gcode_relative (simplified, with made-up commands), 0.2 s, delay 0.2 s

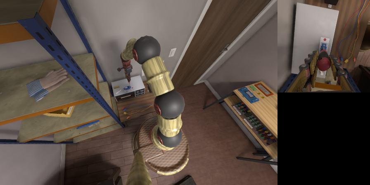R 659 88 212, 0 0 -100, -98 -22 0, 30. Base. Camera 44 173 1003, 46 -15 -88, -30 -95 0

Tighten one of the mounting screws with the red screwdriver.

G91 G1 X-1.2 Y0.1 Z0.1 A0.4 B-0.1 C24.8 S20.0
